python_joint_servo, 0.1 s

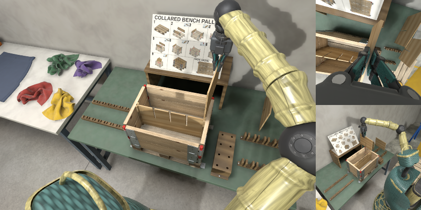R joints 139 22 55 72 -45 -94 36, 806 -119 470, 0 -1 -100, 2 -100 1, 6. Torso joints 460. Base. Camera 136 -205 1062, 51 33 -79, 41 -90 -11
arm.servo_j([2.420, 0.384, 0.958, 1.265, -0.789, -1.638, 0.636])
arm.gripper.move(0.006)
torso.move(0.460)
base.move(0.000, 0.000, 0.000)

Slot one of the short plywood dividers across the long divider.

arm.servo_j([2.437, 0.352, 0.984, 1.314, -0.754, -1.616, 0.703])
arm.gripper.move(0.000)
